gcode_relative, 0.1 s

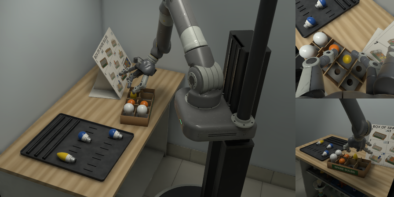R 317 -433 130, 59 24 -77, 34 -94 -3, 40, tips 0 -33 176, 30 123 159, 0 30 178, -30 119 162. Base. Camera 455 1196 1160, -11 -82 -56, -99 12 3

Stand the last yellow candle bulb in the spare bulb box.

G91 G1 X15.7 Y16.8 Z3.7 A0.0 B2.9 C-2.1 S40.2
